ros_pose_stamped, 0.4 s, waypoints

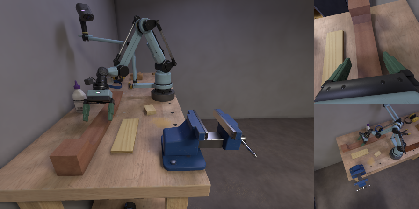R 367 -299 932, 64 0 -77, 1 -100 1, 94. Camera 907 -53 1231, -91 1 -41, 2 100 -1
pose: {position: {x: 0.3667, y: -0.2985, z: 0.9317}, orientation: {x: 0.939, y: 0.005, z: 0.343, w: 0.002}}
gripper: {position: 0.0940}

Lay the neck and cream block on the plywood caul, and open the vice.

pose: {position: {x: 0.3758, y: -0.2969, z: 0.9010}, orientation: {x: 0.940, y: 0.005, z: 0.342, w: 0.002}}
